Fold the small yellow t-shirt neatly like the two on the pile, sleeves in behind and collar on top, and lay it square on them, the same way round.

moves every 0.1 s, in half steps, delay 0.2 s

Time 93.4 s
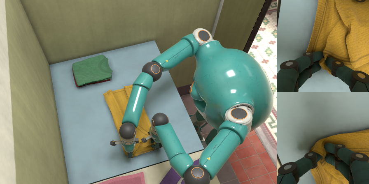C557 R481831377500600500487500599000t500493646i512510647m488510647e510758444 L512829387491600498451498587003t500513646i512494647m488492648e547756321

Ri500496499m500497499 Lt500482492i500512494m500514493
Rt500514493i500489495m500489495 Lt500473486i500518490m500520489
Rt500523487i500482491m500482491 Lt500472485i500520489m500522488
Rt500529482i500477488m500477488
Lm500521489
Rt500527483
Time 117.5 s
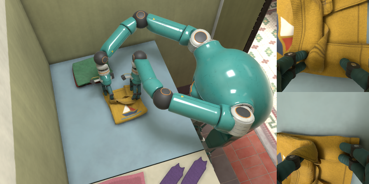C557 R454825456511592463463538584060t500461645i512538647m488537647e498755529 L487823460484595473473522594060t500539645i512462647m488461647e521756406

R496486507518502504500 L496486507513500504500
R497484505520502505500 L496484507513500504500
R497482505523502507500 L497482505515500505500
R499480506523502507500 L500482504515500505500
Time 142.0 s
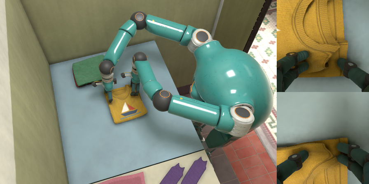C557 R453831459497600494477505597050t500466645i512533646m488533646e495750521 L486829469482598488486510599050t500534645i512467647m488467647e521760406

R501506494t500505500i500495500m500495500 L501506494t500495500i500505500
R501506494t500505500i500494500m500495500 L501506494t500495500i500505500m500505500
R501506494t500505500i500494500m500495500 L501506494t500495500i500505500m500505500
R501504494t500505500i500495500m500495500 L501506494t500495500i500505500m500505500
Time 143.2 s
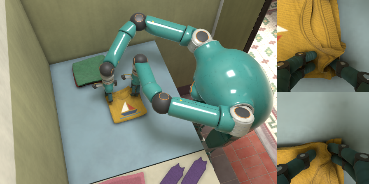C557 R453831456497600494477505597021t500481646i512515647m488522646e495750519 L487829466482598487486510599020t500519646i512483647m488480646e520759403

R501504494t500506499i500494499m500495500 L501506494t500494499i500507499m500505500
Rt500506499i500493499m500495500 Lt500494500i500507499m500505500
Rt500506500i500493500m500494500 L501508498t500494499i500507499m500505500
R500506500t500501500m500494500 Lt500496499i500507499m500505500
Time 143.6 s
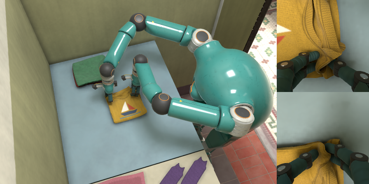C557 R454831455497600494477505597012t500485646i512509647m488519647e494750518 L487828465482598487486510599012t500515646i512488647m488483647e520759402

Ri500493499m500494499 Lt500499499i500507499m500501500
Ri500493498m500493499 Li500505499
Rm500493499 Lt500488495i500510496m500508497
Lt500478490i500517492m500516494
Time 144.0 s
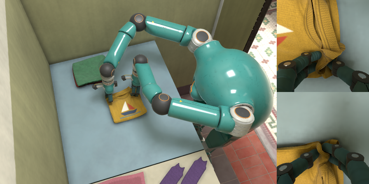C557 R454831455497600494477506597009t500484647i512505648m488515647e494750518 L487828465482597487486511598010t500515646i512490648m488485647e520759402

Rm500494500 Lt500472485i500522488m500521491
Rt500509497i500493497m500495498
Rt500519492i500485493m500487495
Rt500528486i500478488m500480490
Rt500528485i500477487m500480490
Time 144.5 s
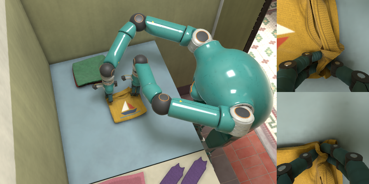C557 R454831455497600493477506597007t500484646i512504648m488512647e494750518 L487828465482597487486510598004t500511645i512492647m488488645e520759402

hold
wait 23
R499496502500500500500 L502498501
R500488500 L500492500500500500500
R501484498499500502500 L500486500499500502500
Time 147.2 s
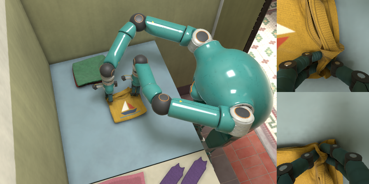C557 R454830455497600493477506597003t500487645i512503647m488510646e495750518 L487828465482597487486510599004t500511645i512492647m488489645e520759401

R501482498 L501484498498500504500
R502480496499498502500 L501480498
R500478496497498501500 L502478496498500504500
R501476494 L502476496498498504500
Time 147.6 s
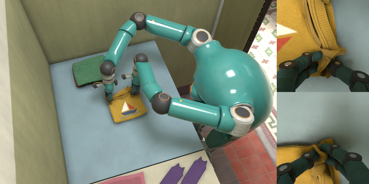C557 R454826454496600493476506597002t500487645i512503647m488509645e495748519 L487825465480597486486511598003t500511645i512492647m488489645e520756401

R503476495497500501500 L501476494498498504500
R504474493 L502474492498498504500
R502472492496498503500e503478499 L503470490496498503500
R503470490e506480501 L503470490496498504500
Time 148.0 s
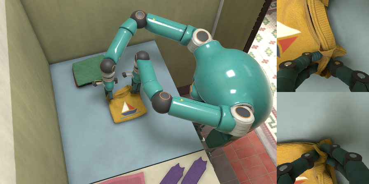C557 R454821453495599491476508597002t500487645i512503647m488509645e496746520 L487819463477596485484512598003t500511645i512492647m488489645e520753400

R504468491496498503500 L503470490497498505500
R505468489495498502500 L504468488497498505500
R504466487 L503466486496498504500
R504464482495500502500m500483492 L504466482496498504500
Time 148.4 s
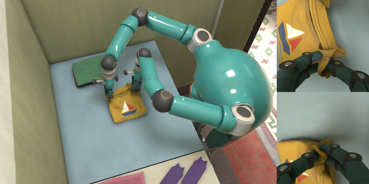C557 R455814451493599487474510596002t500487645i512503647m488509645e497742520 L487812461474595482482514598003t500511645i512492647m488489645e521748398

R504466482495500502500 L505466480497498505500
R504480491 L504478487498500504500
R502494496
hold
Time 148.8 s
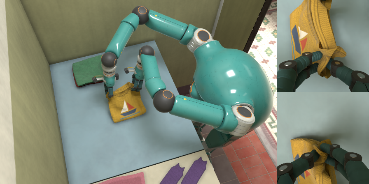C557 R456807447492599485474513596002t500487645i512503647m488509645e498740520 L488806457471593480481515597003t500511645i512492647m488489645e521743396

hold
hold
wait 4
R503484490496502503500 L504486487498500504500
R506470479492504503500 L509470473496502504500
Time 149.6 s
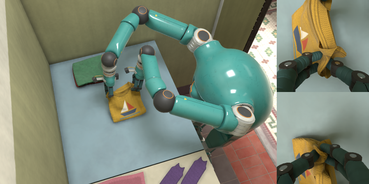C557 R456807447492599485474513596002t500487645i512503647m488509645e498740520 L488806457471593480481515597003t500511645i512492647m488489645e521743396

R509462473492504503500 L511462465495504506500
R510464476492506503500 L509464464495504506500
R507464477492508503500 L508464466496504504500e509466469
R506466479492508503500 L509466469496506504500
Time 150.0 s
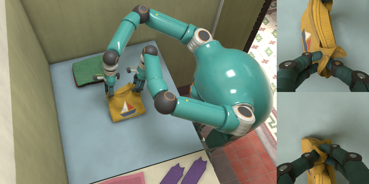C557 R457800442489597479477518596002t500487645i512503647m488509645e498738520 L490798450466591477483518597003t500511645i512492647m488489645e522737390

R507468481494508504500 L508468470496508504500
R505472485495510502500 L507470472496508503500
R504470487493512501500 L506470474496508503500
R504472487494514504500 L506472474496508503500
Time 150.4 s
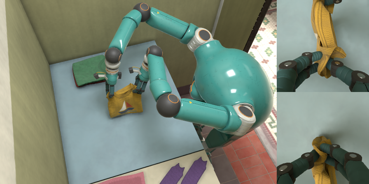C557 R458793438486596476483522596002t500487645i512503647m488509645e499734519 L492791444462589477487520597003t500511645i512492647m488489645e524731383

R505472489494514504500 L506472474496510503500
R504474491495512502500 L505474476496510503500
R504476493495514502500 L504478478496512503500
R504480496495514502500 L503480479497512501500
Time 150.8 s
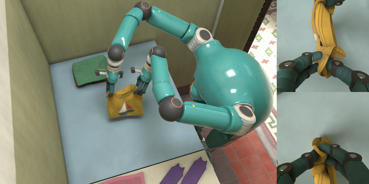C557 R459787435481594473492526596002t500487645i512503647m488509645e500732519 L493785438458588477494522597003t500511645i512492647m488489645e526728377

R504482497496512503500 L503480481499510502500
R502482496496512503500e508486502 L503482481499510502500
R502484496496512503500e509484500 L504486484497510501500
R504486497496510503500 L503488486497508501500
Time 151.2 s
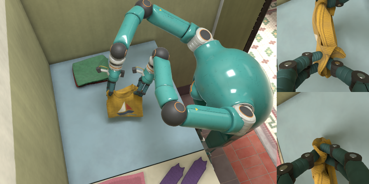C557 R460783434477593472501529596001t500487645i512503647m488509645e502729519 L493781434455587480502523597003t500511645i512492647m488489645e528726371

R503488499496510503500 L501486489499508502500
R503492499497508501500 L500490491500508500500
R501496498 L501496494
hold
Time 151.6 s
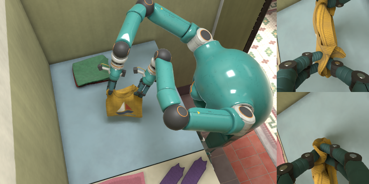C557 R460780434474592472507531595001t500487645i512503647m488509645e503727520 L494778431453586482508524597003t500510645i512492647m488489645e529725367

L500500500
hold
hold
hold
hold
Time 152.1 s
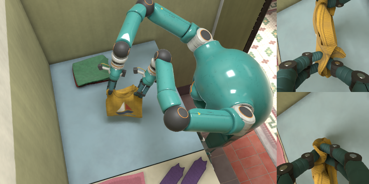C557 R460780434474592472507531595001t500487645i512503647m488509645e503727519 L494778431453587482508524597003t500510645i512492647m488490645e529725366

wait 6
B500500499
B499501490
B497503474
B495505457
B493506444
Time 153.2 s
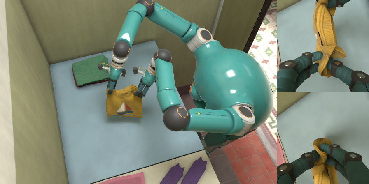C557 R460780436473592472509531595001t500487645i512503647m488509645e506727522 L494778433453587483510524597003t500510645i512492647m488490645e527725369

R502498501 B492507436
B492508433
B493507435
B494506442
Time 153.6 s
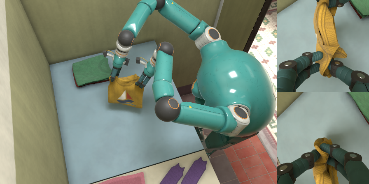C557 R465780460469592477526531592001t500488645i512503647m488509645e526727537 L497778450451587491526524593002t500510645i512493646m488490645e518725382

B495505453
B496504468
B498502485
hold
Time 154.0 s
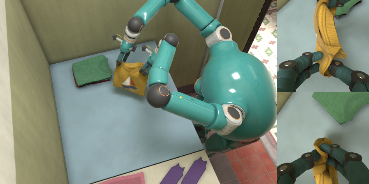C557 R472780480465592483540531586001t500488645i512503647m488509645e543727546 L503778466450587499541524588002t500510645i512493646m488490645e513725394

hold
hold
hold
hold
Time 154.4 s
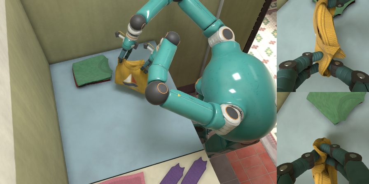C557 R473780482465592483541531586001t500488645i512503647m488509645e544727546 L503778467450587500543524587002t500510645i512493646m488490645e512725394

hold
hold
hold
hold
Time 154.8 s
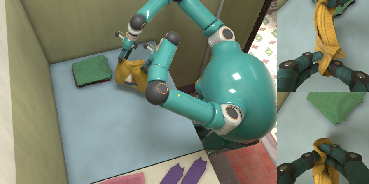C557 R473780482465592483541531586001t500488645i512503647m488509645e544727546 L503778467450587500543524587002t500510645i512493646m488490645e512725394

hold
hold
hold
hold
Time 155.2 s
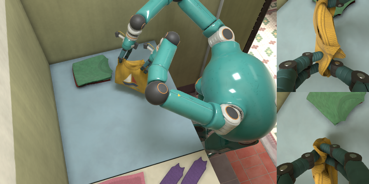C557 R473780482465592483541531586001t500488645i512503647m488509645e544727546 L503778467450587500543524587002t500510645i512493646m488490645e512725394

hold
hold
hold
hold
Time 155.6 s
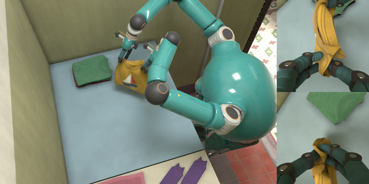C557 R473780482465592483541531586001t500488645i512503647m488509645e544727546 L503778467450587500543524587002t500510645i512493646m488490645e512725394

hold
hold
hold
hold
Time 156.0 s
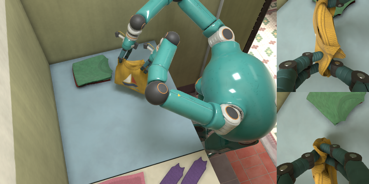C557 R473780482465592483541531586001t500488645i512503647m488509645e544727546 L503778467450587500543524587002t500510645i512493646m488490645e512725394

hold
hold
hold
hold
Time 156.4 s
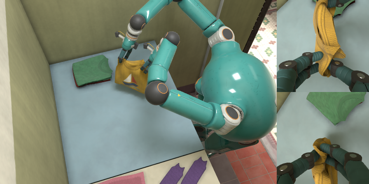C557 R473780482465592483541531586001t500488645i512503647m488509645e544727546 L503778467450587500543524587002t500510645i512493646m488490645e512725394

hold
hold
hold
hold
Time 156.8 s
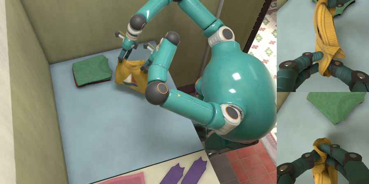C557 R473780482465592483541531586001t500488645i512503647m488509645e544727546 L503778467450587500543524587002t500510645i512493646m488490645e512725394

hold
hold
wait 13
R493500505499504502500 L492500503499502502500
R486500511499506502500 L482498505498504504500
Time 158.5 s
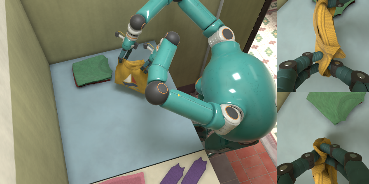C557 R473780482465592483541531586001t500488645i512503647m488509645e544727546 L503778467450587500543524587002t500510645i512493646m488490645e512725394

R480500513496508503500 L477498506496506503500
R478498514496508503500 L474498507497508501500
R476498517496510504500 L470498507496510503500
R473498518496510504500 L468498506496510503500
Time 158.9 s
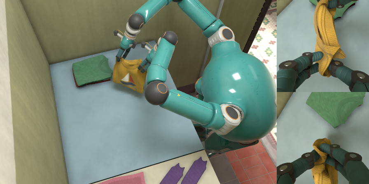C557 R469780484463591484545533583001t500488645i512503647m488509645e543728547 L498778468449586501546527585002t500510645i512493646m488490645e512726394

R471498519496512504500 L465498507496512503500
R469496518497512505500 L460498509496512504500
R468498520496512507500 L457498510495512506500
R464498523495514506500 L456498512496514504500
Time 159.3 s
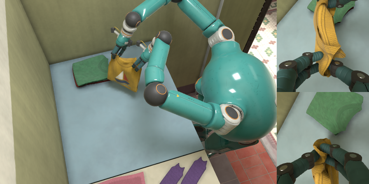C557 R463779488458590484551537578001t500488645i512503647m488509645e543729547 L490777470447585502552530580001t500510645i512493646m488490645e511727394

R463498526495516506500 L454498511496514504500
R462496523496516507500 L453498510495514506500
R462498523496516509500 L452498512496516507500
R462498523494516508500 L450498511496516507500
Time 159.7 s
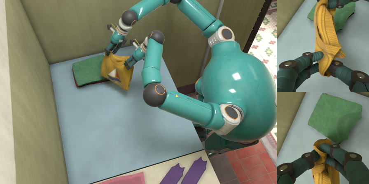C557 R454779494452587487557542570001t500488645i512503647m488509645e542731546 L480777473444583505558536573001t500510645i512493646m488490645e510729394

R462498523494516508500e496498494 L448498510495516506500
R460498523496516509500e492498489 L447498512495516506500
R460498523496516509500 L448498510496516507500
R460500523496516509500 L448500510496516507500
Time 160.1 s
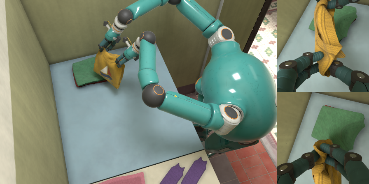C557 R446778499446583489562548562000t500488645i512503647m488509645e540731545 L469776475441580508565541564001t500510645i512494646m488491645e510731395

R461500521496516509500 L448500510494516508500
R463500520496516507500 L450500511496516509500
R464500518496516509500 L451500509496514507500
R465500516496516509500 L452500507496514507500
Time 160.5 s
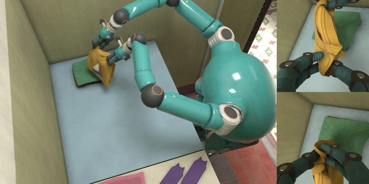C557 R437778504440580494566554552000t500488645i512503647m488508645e538733543 L458776478438577513569547555000t500510645i512494646m488491645e509734396

R465500516496516509500 L452500507496514507500
R465500516496516509500 L453502506496514507500
R468502515498516508500 L456502507496514507500
R469502514498514508500 L458502508496514507500
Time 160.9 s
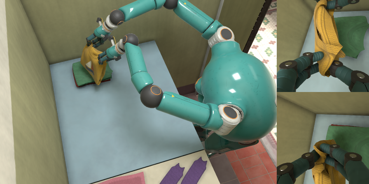C557 R429778508435576499568560543000t500488645i512503647m488508645e535735540 L447776479436575517572552546000t500510645i512494646m488491645e508737398

R471502513498512508500 L459500506498514508500
R471502513496512507500 L460502505498512508500
R474502512496512507500 L462502506498512508500
R475502510498512508500 L463502506497510505500
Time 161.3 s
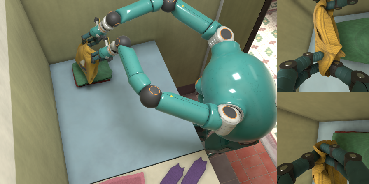C557 R423779511431572504569564535000t500488645i512503647m488508645e532737536 L438777481434572522574556538000t500510645i512494646m488491644e507740399

R478502509498512508500 L466500506497510505500
R479502507499510506500 L469502505499510506500
R480502508499510506500 L472502502499508506500
R481502506499510506500 L475502501497508505500
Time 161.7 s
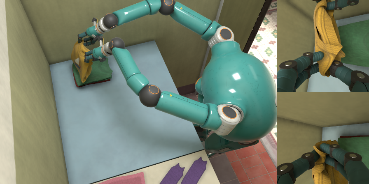C557 R418779513428569509568568529000t500488645i512503647m488508645e530738533 L430777482433569526574560531000t500510645i512494646m488491644e507743402

R484502505498508504500 L477502502498508504500
R485502504498506504500 L479502503500506504500
R487502503498506504500 L481502502500506504500
R489502504500506504500 L484502501498506504500
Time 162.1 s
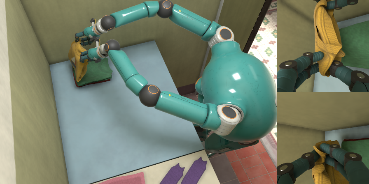C557 R414780514426566513567570524000t500488645i512503647m488508645e528740530 L425778483432567529573563527000t500510645i512494646m488491644e507745404

R491502505500504504500 L486500502
R492502503499504502500 L488500501499502502500
L493500501499502502500
R498500499
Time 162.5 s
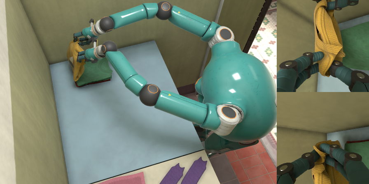C557 R412780515425565515566572521000t500488645i512503647m488508645e527741528 L422778483432567530573564524000t500510645i512494646m488491644e507746406

hold
L502500501
hold
hold
hold
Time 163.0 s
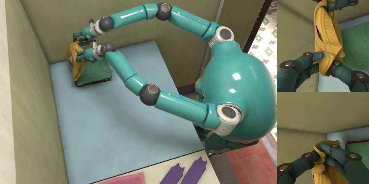C557 R412780515425565516566572521000t500488645i512503647m488508645e527741528 L421778483432566530573564523000t500510645i512494646m488491644e507747406

hold
hold
hold
hold
hold
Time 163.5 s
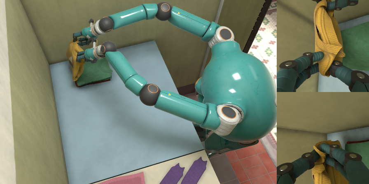C557 R412780515425565516566572521000t500488645i512503647m488508645e527741528 L421778483432566530573564524000t500510645i512494646m488491644e507747406

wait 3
R501504498 L501504498
R499510497 L501510498
R499514497 L499514497
R499514497 L500516496
R502516496499498502500 L500516496
R502518496497498501500 L500518496498500499500
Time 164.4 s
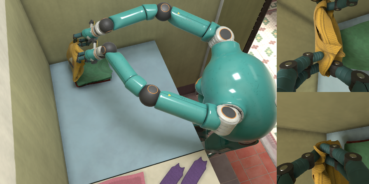C557 R411782515425565516567572521000t500488645i512503647m488508645e526742528 L421780483432566531573564524000t500510645i512494646m488491644e506748405

R501520498 L502520496
R500520496 L502522496
R500522496 L500522496
R499522497 L502522496
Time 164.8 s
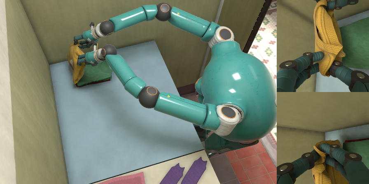C557 R412786514425565514566572521000t500488645i512503647m488508645e526744529 L422784482432567530573564523000t500510645i512494646m488491644e506749403

R500522500e500504500 L503522499498498499500
R502520501 L502520501
R506518501 L505520503
R511520505 L510520503499500502500
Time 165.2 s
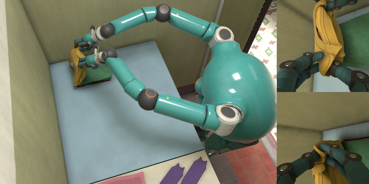C557 R412791513425565514566572521000t500488645i512503647m488508645e526745529 L422789481432567529573564524000t500510645i512494646m488491644e505751403

R514518507 L515518505
R519518507 L519518507497500501500
R521518508 L521518508497498501500
R520518510 L522518511
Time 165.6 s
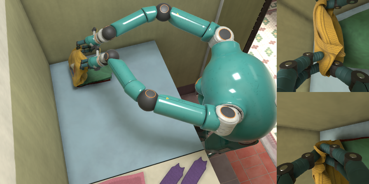C557 R414795514425565514566572521000t500488645i512503647m488508645e528745533 L424793482431567528572565523000t500510645i512494646m488491644e505752402

R518518509 L520518510
R517520506 L517520506
R515520505 L517520506
R514518507 L515518505
